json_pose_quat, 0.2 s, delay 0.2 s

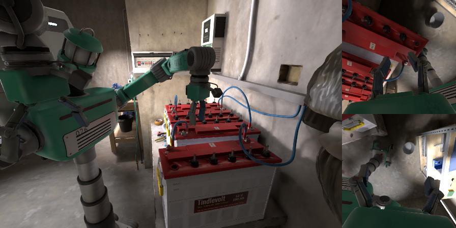R 358 -335 618, 0 1 -100, 0 -100 -1, 116. L 572 32 546, 0 1 -100, -40 -92 -1, 44. Base. Camera 657 -512 765, -31 89 -34, 95 33 -1
{"right": {"position": [0.358, -0.335, 0.618], "rotation": [0.003, -1.000, 0.001, -0.001], "gripper": 0.116}, "left": {"position": [0.572, 0.032, 0.546], "rotation": [0.004, -0.979, 0.205, 0.002], "gripper": 0.044}, "base": [0.000, 0.000, 0.000]}

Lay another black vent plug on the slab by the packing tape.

{"right": {"position": [0.357, -0.328, 0.620], "rotation": [-0.001, -1.000, 0.001, -0.001]}, "left": {"position": [0.572, 0.039, 0.546], "rotation": [0.000, -0.979, 0.205, 0.000]}, "base": [0.000, -0.015, -0.025]}
